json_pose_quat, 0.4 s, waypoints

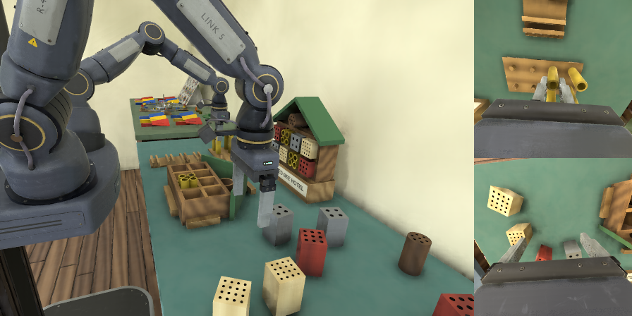R 423 -346 937, 0 0 -100, -1 100 0, 110. L 578 333 868, 0 0 -100, 0 100 0, 23. Base. Camera 223 -758 1201, 36 87 -35, 93 -36 4
{"right": {"position": [0.423, -0.346, 0.937], "rotation": [0.002, 0.005, -1.000, -0.002], "gripper": 0.110}, "left": {"position": [0.578, 0.333, 0.868], "rotation": [0.001, 0.000, -1.000, 0.000], "gripper": 0.023}, "base": [0.000, 0.000, 0.000]}

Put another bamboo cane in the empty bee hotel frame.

{"right": {"rotation": [0.000, 0.000, -1.000, 0.000]}, "left": {"position": [0.575, 0.325, 0.927], "rotation": [0.001, 0.001, -1.000, -0.001], "gripper": 0.013}, "base": [0.000, 0.000, 0.001]}
